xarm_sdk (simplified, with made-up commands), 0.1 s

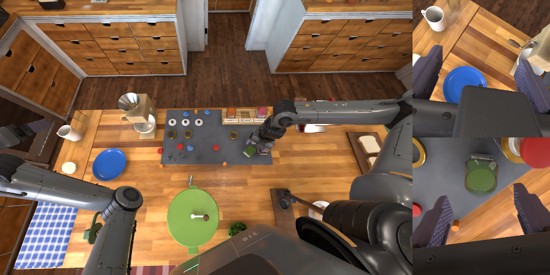R 313 -352 1077, 0 -1 -100, -80 -60 1, 78. L 612 441 1362, 71 0 -70, 0 -100 0, 94. Base. Head -23 69. Camera 211 -22 1768, 33 -14 -93, -40 -92 0
right.set_servo_cartesian([313.3, -352.1, 1077.5, 179.7, -0.3, -52.9])
right.set_gripper_position(704)
left.set_servo_cartesian([612.5, 440.5, 1361.6, -179.9, -45.2, 0.1])
left.set_gripper_position(850)
base.move(0.0, 0.0, 0.0)
head.move(-23.4, 68.7)

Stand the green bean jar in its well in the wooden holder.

right.set_servo_cartesian([313.3, -352.1, 1064.5, 180.2, -0.2, -53.2])
left.set_servo_cartesian([612.7, 440.5, 1361.7, -179.9, -45.2, 0.1])
base.move(0.0, -0.1, 0.0)
